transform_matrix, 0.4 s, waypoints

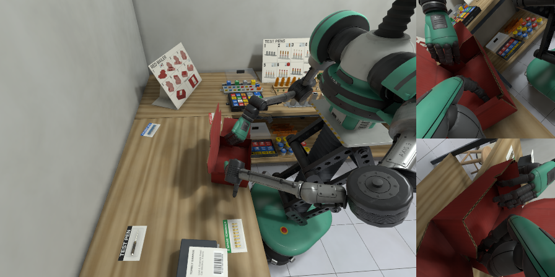R 425 -79 49, 52 -25 -82, 24 96 -15, 0, tips 17 40 124, 21 52 126, 2 49 124, -12 46 119, -27 49 109. L 431 131 32, 0 0 -100, 22 98 0, 96, tips 12 24 118, 21 -77 125, 4 -132 119, -15 -127 112, -33 -115 95. Base. Camera 565 583 713, -3 -72 -69, -100 5 -1
right matrix: -0.824 0.235 0.516 0.425 0.115 0.960 -0.253 -0.079 -0.555 -0.149 -0.819 0.049; gripper: 0.000; thumb: 0.017 0.040 0.124; index: 0.021 0.052 0.126; middle: 0.002 0.049 0.124; ring: -0.012 0.046 0.119; little: -0.027 0.049 0.109
left matrix: -0.975 0.221 -0.005 0.431 0.221 0.975 -0.001 0.131 0.004 -0.002 -1.000 0.032; gripper: 0.096; thumb: 0.012 0.024 0.118; index: 0.021 -0.077 0.125; middle: 0.004 -0.132 0.119; ring: -0.015 -0.127 0.112; little: -0.033 -0.115 0.095
base: 0.000 0.000 0.000

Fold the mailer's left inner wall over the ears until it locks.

right matrix: -0.823 0.236 0.517 0.426 0.115 0.960 -0.256 -0.079 -0.557 -0.151 -0.817 0.048; thumb: 0.021 0.081 0.099; index: 0.018 0.024 0.111; middle: 0.005 0.040 0.119; ring: -0.011 0.044 0.119; little: -0.028 0.049 0.109
left matrix: -0.975 0.221 -0.004 0.430 0.221 0.975 0.000 0.133 0.004 -0.001 -1.000 0.032; index: 0.021 -0.075 0.125; ring: -0.015 -0.128 0.112
